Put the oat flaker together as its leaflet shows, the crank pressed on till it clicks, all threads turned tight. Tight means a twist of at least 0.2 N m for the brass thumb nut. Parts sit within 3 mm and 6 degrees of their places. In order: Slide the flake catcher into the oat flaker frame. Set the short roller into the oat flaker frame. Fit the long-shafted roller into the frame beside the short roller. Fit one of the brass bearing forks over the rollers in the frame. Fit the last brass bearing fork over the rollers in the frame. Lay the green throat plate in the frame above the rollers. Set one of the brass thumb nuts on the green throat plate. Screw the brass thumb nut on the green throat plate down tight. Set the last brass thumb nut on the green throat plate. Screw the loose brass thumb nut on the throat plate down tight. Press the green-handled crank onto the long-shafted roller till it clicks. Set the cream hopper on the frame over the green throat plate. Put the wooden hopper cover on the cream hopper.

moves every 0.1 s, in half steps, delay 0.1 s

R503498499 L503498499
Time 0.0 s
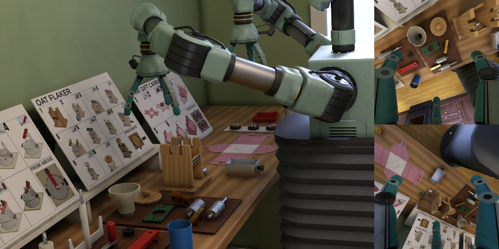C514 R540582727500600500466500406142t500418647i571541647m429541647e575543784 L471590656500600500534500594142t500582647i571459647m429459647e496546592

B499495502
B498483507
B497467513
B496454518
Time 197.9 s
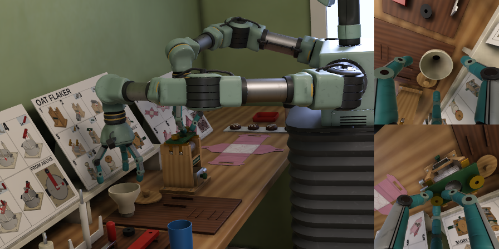C514 R489622717500600500401500489020t500483646i515509645m482510645e539555766 L442634652500600500409500458106t500562647i553469647m448470647e503573616

R501496503500530500500t500521488i478487485m523487485
R501496503500574500500t500528481i470483476m532482475
R501496503499616502500t500529481i469484475m532481475
R501496503499638502500
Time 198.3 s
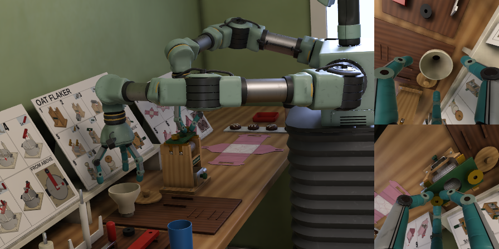C514 R488622717500600500402500519017t500485645i515505644m485511644e539556766 L441634652500600500409500458106t500562647i553469647m448470647e503573616

R501496503499644502500t500527482i467487476m529479476e495518502
R501496503499646502500m528478476
R503494504500646500500
R503494504500646500500
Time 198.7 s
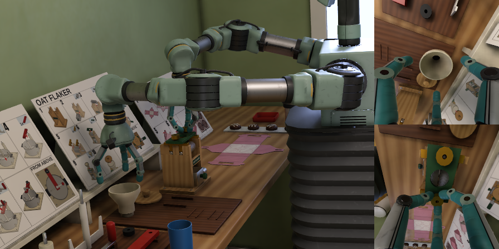C514 R488622717500600500447500585017t500485645i515505644m485511644e539558767 L441634652500600500409500458106t500562647i553469647m448470647e503573616

R505494504500646500500i467488475m528477475
R505496503500648500500e495524502
R505496503499646502500
R508494502500646500500
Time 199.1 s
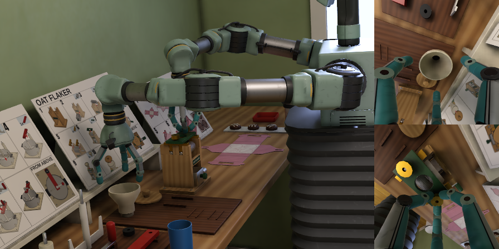C514 R488622717500600500527500596017t500485645i515506644m485511644e538561768 L441634652500600500409500458106t500562647i553469647m448470647e503573616

R508494502500646500500i466489475m528476475
R508494502500646500500
R509496500500646500500
R510496498500646500500
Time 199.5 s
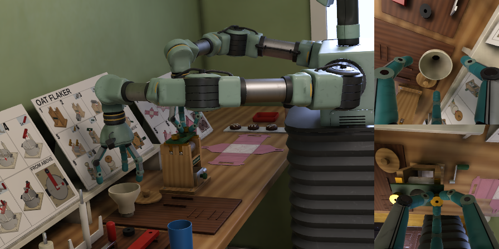C514 R488622718500600500584500554017t500485645i514507644m484509644e538563768 L441634652500600500409500458106t500562647i553469647m448470647e503573616

R508496497498646499500
R508494497498646499500e493530496
R507494495498646499500
R507496495500646500500i468487476
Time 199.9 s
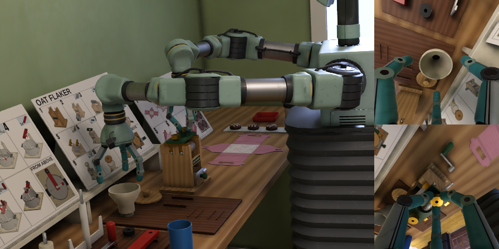C514 R488622718500600500593500464017t500485645i513508644m483509645e537567769 L441634652500600500409500458106t500562647i553469647m448470647e503573616

R505494494500646500500
R505494494500644500500
R503494495500644500500
R503496495500644500500
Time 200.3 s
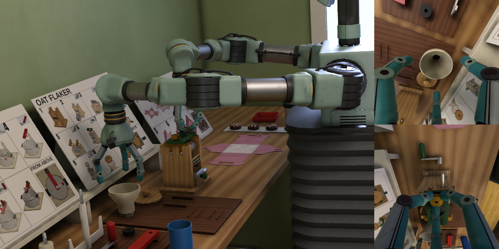C514 R489622718500600500537500407017t500485645i513508644m482508645e537571769 L442634652500600500409500458106t500562647i553469647m448470647e503573616

R501494494499646502500
R500494496499646502500t500526483i471486478m530480476e494536490
R499494497499646502500t500513493i484494491m516489491
R499496497499644502500t500499500i500500501m501500500
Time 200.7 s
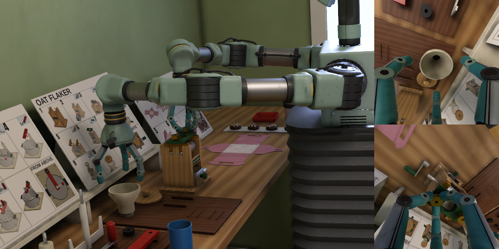C514 R489622718500600500467500406017t500485645i513507644m483509645e536574768 L442634652500600500409500458106t500562647i553469647m448470647e503573616

R498496499500588500500t500499500i501501500m499500500
R500496500500500500500t500498500i501502500m497501500
R499496502500418500500t500498499i502503499m496501500
R501496503499372502500t500492499i506506500m493504500
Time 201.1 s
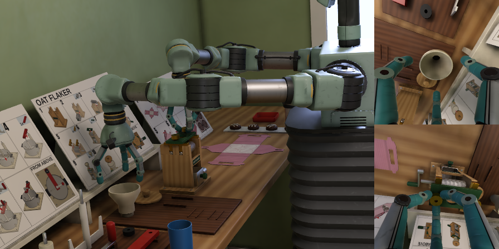C514 R488622717500600501439501421024t500480646i516509645m480510645e536577767 L441634652500600500409500458106t500562647i553469647m448470647e503573616

R501496503500358500500t500490500i508506501m495504501
R504498502500354500500i507504502
R504498500500356500500t500497501m499502501
R504498500500356500500i502501501
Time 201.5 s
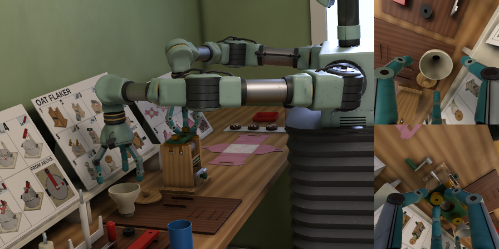C514 R488622717500600500517500401041t500470646i524514646m475514646e536572768 L441634652500600500409500458106t500562647i553469647m448470647e503573616

R504496502500356500500e500482496
R504496502500356500500
R502496501500354500500
R504498502500356500500i501500500
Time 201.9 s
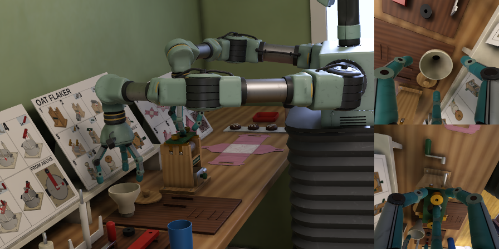C514 R488622717500600500577500437041t500471646i524514646m475514646e537569768 L441634652500600500409500458106t500562647i553469647m448470647e503573616

R504498502500356500500
R504498502500356500500
R504496502500354500500
R504498502500354500500
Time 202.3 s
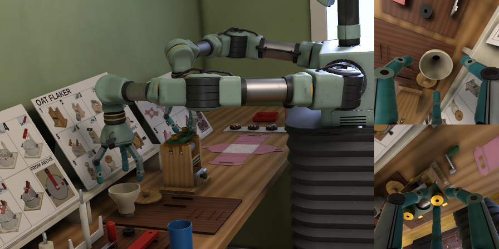C514 R488622717500600500597500525041t500471646i525514646m475514646e538564768 L441634652500600500409500458106t500562647i553469647m448470647e503573616

R504496502500356500500
R504498502500356500500
R504496500500356500500e499492493
R504498502500356500500i499500500
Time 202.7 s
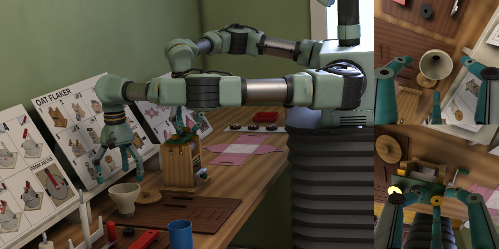C514 R488622717500600500547500588041t500471646i525514646m475514646e538561767 L441634652500600500409500458106t500562647i553469647m448470647e503573616

R504498500500356500500t500503499i496498499m503498499
R502498501500356500500t500513495i483491493m516491493
R504496502500354500500t500504499i495497498m505497499
R502496501500354500500t500512495i485491492m515491493
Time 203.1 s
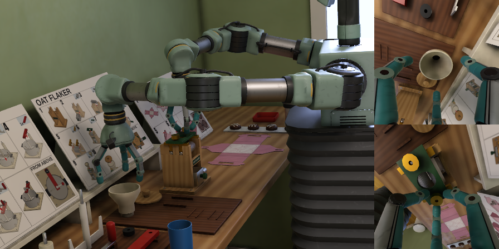C514 R488622717500600500477500597024t500479644i517510644m483510643e538559767 L441634652500600500409500458106t500562647i553469647m448470647e503573616

R504496502500354500500t500517492i479487487m523488487
R503498499500356500500t500495503i508504504m495505503
R504496500500356500500t500499501i500498501m503500500
R504498500500356500500t500511495i485490491m517491491
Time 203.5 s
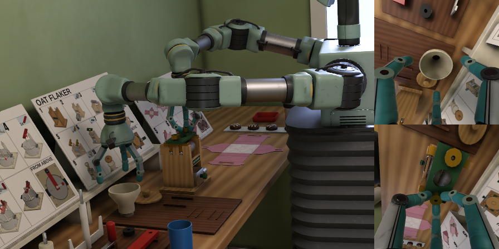C514 R488622717500600500408500540025t500479645i517510645m482510645e539556766 L441634652500600500409500458106t500562647i553469647m448470647e503573616

R504498502500384500500t500525486i469482477m532482477
R504498502500428500500t500525485i470483476m532482475
Rt500524486i471484477
Ri471485478
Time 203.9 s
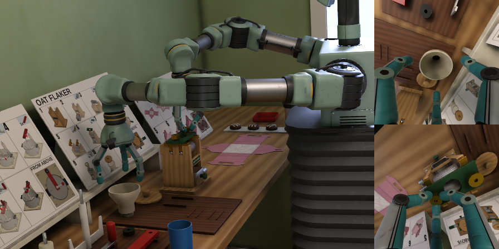C514 R488622717500600500401500489018t500482643i514507643m485508644e539555766 L441634652500600500409500458106t500562647i553469647m448470647e503573616

hold
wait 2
R503496504500508500500
R503496504500546500500
R503496504500590500500e494518499
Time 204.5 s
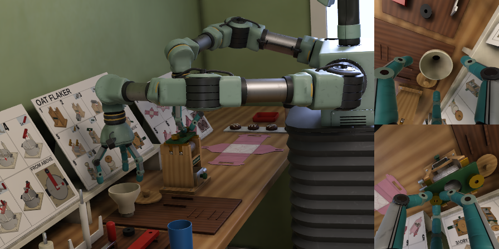C514 R488622717500600500400500491018t500482643i514506643m485509644e539555766 L441634652500600500409500458106t500562647i553469647m448470647e503573616

R504496502500626500500i469487478
R504496502499640502500t500518490i474491484m524484482
R504496502499644502500t500518491i474492485m523484483
R504496502499644502500t500520489i471490481m527482479
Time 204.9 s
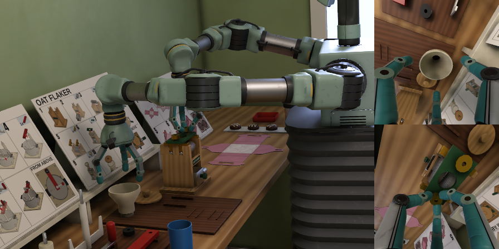C514 R488622717500600500417500555018t500482644i515506643m486509644e539558767 L441634652500600500409500458106t500562647i553469647m448470647e503573616

R504496502500644500500t500523486i468488477m530481475
R504496500498644499500
R504496500498646499500m530481475
R504496500499646502500
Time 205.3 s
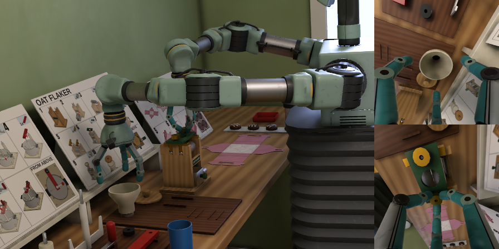C514 R488622717500600500474500597018t500483643i514507644m485509644e539559767 L441634652500600500409500458106t500562647i553469647m448470647e503573616

R504496500500646500500
R504496500500644500500
R503496499500644500500e494528499
R503496499500644500500
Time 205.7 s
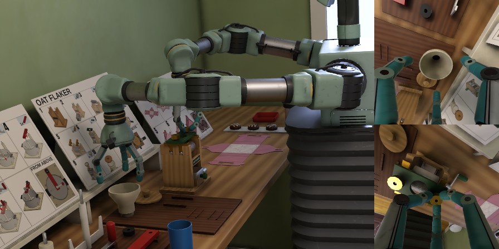C514 R488622718500600500562500578018t500483643i514507644m485509644e538562768 L441634652500600500409500458106t500562647i553469647m448470647e503573616

R503496499500644500500
R503496499500644500500t500522487i468489477m530479475
R503496499499644502500
R503496499499646502500
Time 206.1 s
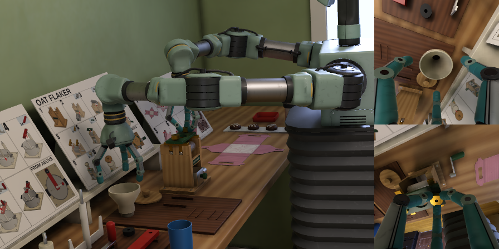C514 R488622718500600500600500508018t500483643i514507644m485509644e537566768 L441634652500600500409500458106t500562647i553469647m448470647e503573616

R501496498500646500500
R501496498500646500500
R501496498500644500500
R501496498502644501500
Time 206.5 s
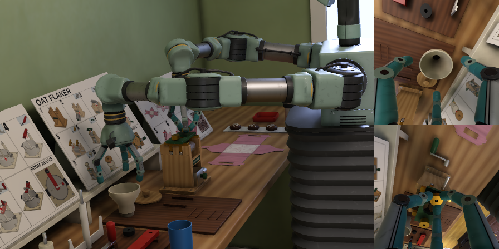C514 R488622718500600500573500431018t500483643i514507644m485509644e537569769 L442634652500600500409500458106t500562647i553469647m448470647e503573616

R501496498500644500500e493530492
R500496500500644500500
R500496500499644502500
R500496500502644501500t500517491i474491484m524484482
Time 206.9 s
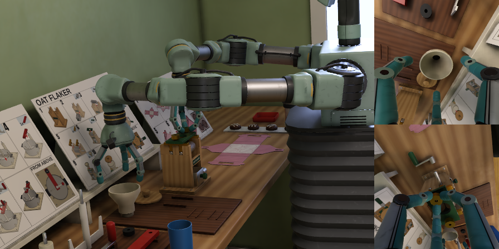C514 R488622717500600500499500400018t500483643i514507644m485509644e536574768 L442634652500600500409500458106t500562647i553469647m448470647e503573616

R500496500502646501500t500506498i490497496m509494496
R499496502500630500500t500499500i501500500m499500500
R501496503500554500500t500498500i501501500m498501500
R504496502500464500500t500498499i502502499m497501499e499500497
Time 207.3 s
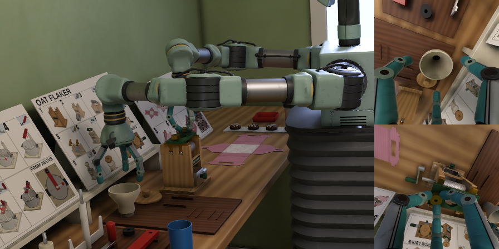C514 R488622717500600500434500425020t500481645i515507644m484509645e536576768 L441634652500600500409500458106t500562647i553469647m448470647e503573616

R504496502500392500500t500497500i502503500m497502500
R504496500500364500500t500490501i509508501m491505501
R504498500500356500500t500488502i510507502m491505502
R504498500500356500500t500492502m492504502
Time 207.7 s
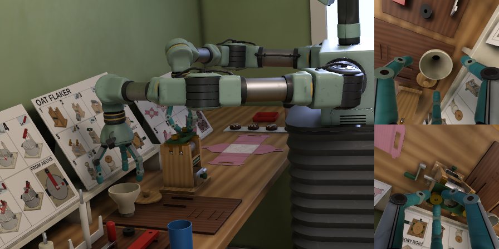C514 R488622717500600500474500403035t500473645i521512645m478513645e536573768 L441634652500600500409500458106t500562647i553469647m448470647e503573616

R504496502499356502500
R504496502499356502500i502501501
R504496502500356500500m499501500
R504498502500356500500
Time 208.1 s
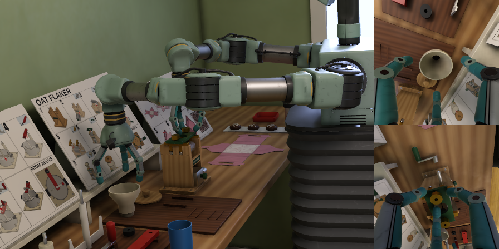C514 R488622717500600500544500410047t500468646i527516646m473515646e537570768 L441634652500600500409500458106t500562647i553469647m448470647e503573616

R504498502500356500500e501484494
R504498502500356500500
R504498502500354500500
R504496502500354500500
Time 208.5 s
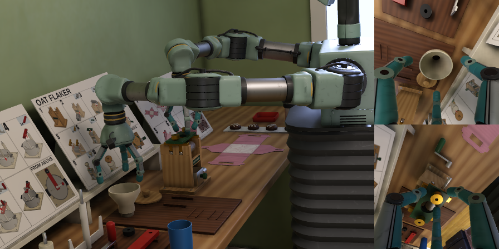C514 R488622717500600500598500482048t500468647i528516647m472516646e537565768 L441634652500600500409500458106t500562647i553469647m448470647e503573616

R504496502500356500500
R504496502500356500500
R504498502500356500500
R504498502500356500500
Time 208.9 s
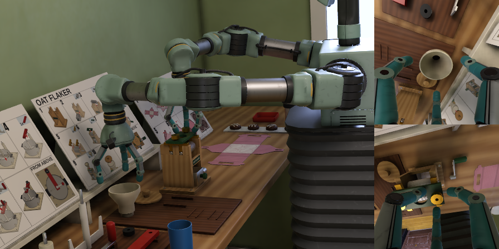C514 R488622717500600500586500552048t500468647i528516647m472516646e538562768 L441634652500600500409500458106t500562647i553469647m448470647e503573616

R504498502500356500500
R504496502500356500500t500504500i496498500m503498500e500496496
R504498502500354500500t500505500m504498500
R504496502498354499500t500505500i496498500m504498500
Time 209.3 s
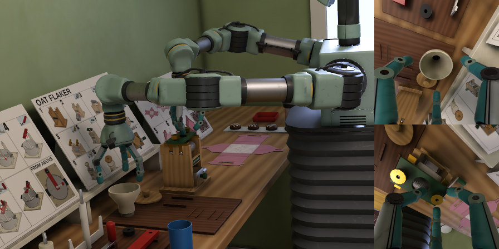C514 R488622717500600501510499600045t500470647i526515647m473515646e538559767 L441634652500600500409500458106t500562647i553469647m448470647e503573616

R504498502500354500500t500504500i497498500m504498500
R502496501500356500500t500507498i491495497m509495497
R504498500500356500500t500501500i498499500m502499500
R502498501500356500500t500506498i493496497m507496497
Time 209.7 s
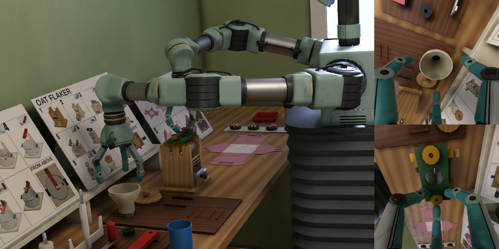C514 R488622717500600501441499581034t500475646i522513646m478513646e539557767 L441634652500600500409500458106t500562647i553469647m448470647e503573616

R504498502500356500500t500501501i500500501m500500501
R504498502500362500500t500503501i498499501m502499501
R504496502500402500500t500502501m496502502
R504498502500446500500t500504501i498498501m497502501
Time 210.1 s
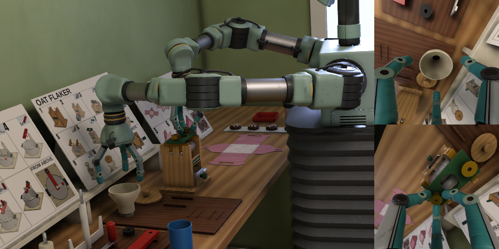C514 R488622717500600500401500512027t500479646i518511646m481511646e539555766 L441634652500600500409500458106t500562647i553469647m448470647e503573616

Rt500505500i496498500
Rt500499500i496498500
Rt500499499i496498500
Rt500508497i493496497m508495497
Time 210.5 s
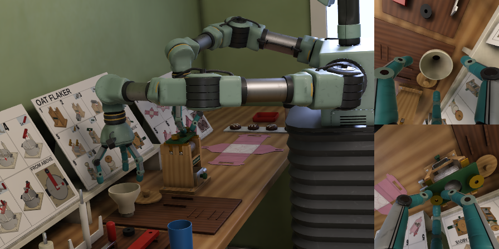C514 R488622717500600500401500488026t500480647i515509647m478513647e539555766 L442634652500600500409500458106t500562647i553469647m448470647e503573616

Rt500520491i479488487m522487489
R504498502500508500500t500520491i479488486m521487488
R503496504500546500500m518490490
R501496503500590500500t500521489i476486483m521488487
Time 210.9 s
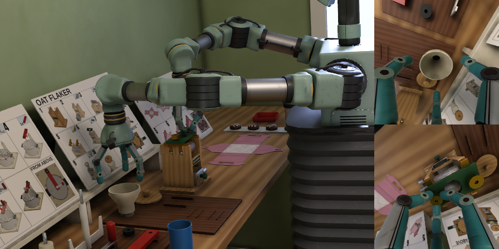C514 R488622717500600500400500490018t500484646i514508646m483510645e539555766 L441634652500600500409500458106t500562647i553469647m448470647e503573616

R501496503500626500500t500523487i473485480m524485484
R503496504499642502500t500526485i469485476m526482481e495518502
R503496504499646502500t500528482i466484472m529480477
R503496504499646502500t500529481i464484470m529478475
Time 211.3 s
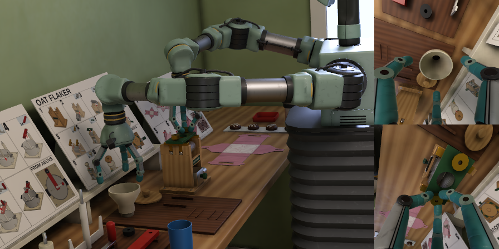C514 R488622717500600500416500555017t500485646i515505646m485512645e539556766 L441634652500600500409500458106t500562647i553469647m448470647e503573616

R503496504500646500500
R505494504500646500500i463487471m527475476
R505494504500646500500
R505494504500640500500i462492472m524472476
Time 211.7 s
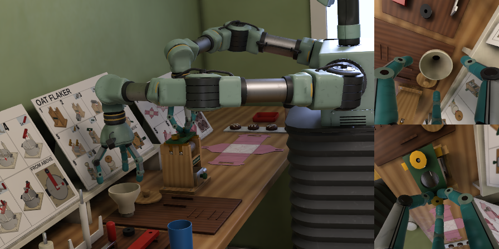C514 R488622717500600500494500600017t500485645i516500645m490516644e539559767 L441634652500600500409500458106t500562647i553469647m448470647e503573616

R505494504500616500500i461494472m522470477e496518500
R504496502500458500500t501528481i460497472m520468476
hold
R505496503t501528482i460499473m519466476
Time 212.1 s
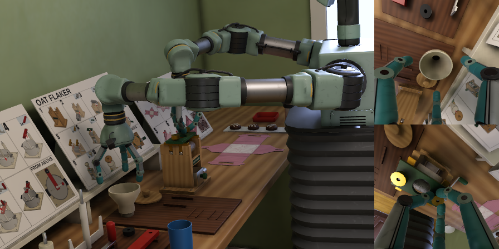C514 R488622717500600499526500596017t500486645i516499644m490516643e538560768 L441634652500600500409500458106t500562647i553469647m448470647e503573616

Rt501528481i460498472m521467475
R508498502500488500500t501528481
R510498503500506500500t501528481i462495472m526470474
R510498503500520500500t501527482i462495473
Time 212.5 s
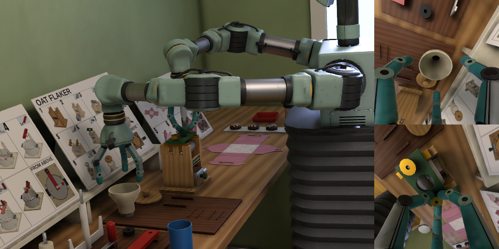C514 R487622717500600500496500600016t500486645i513503645m484512645e538559767 L441634652500600500409500458106t500562647i553469647m448470647e503573616

R510498503500532500500t501527482i462496473
R511498501500538500500t501528482m526469474
R511498501500542500500t501528482i462497473
R511498501498542499500t502527482i461498473
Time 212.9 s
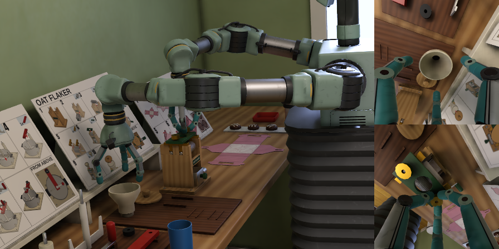C514 R487622717499600500515500599016t500486645i513503645m484513645e538560767 L441634652500600500409500458106t500562647i553469647m448470647e503573616

R511498501499536497500t502527482m526468473
Rt502527482i461499473
R511496501501512498500t502527482
Rt502527482i461500473
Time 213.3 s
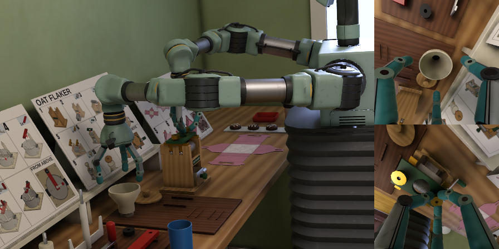C514 R487622717500600500529500596016t500486645i513503645m484513645e538560767 L441634652500600500409500458106t500562647i553469647m448470647e503573616

Rt502527482m525467473
Rt502527482i460501473
R505496503500500500500t502527482
Rt502527482
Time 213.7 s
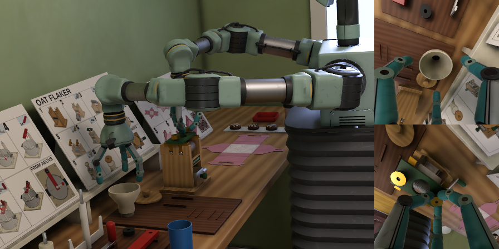C514 R487622717500600500529500596016t500486645i513503645m484512645e538560767 L441634652500600500409500458106t500562647i553469647m448470647e503573616

Rt502527482i460502473
Rt502527482m526466472
R504498502500500500500t502527482i460502474
Rt502527482
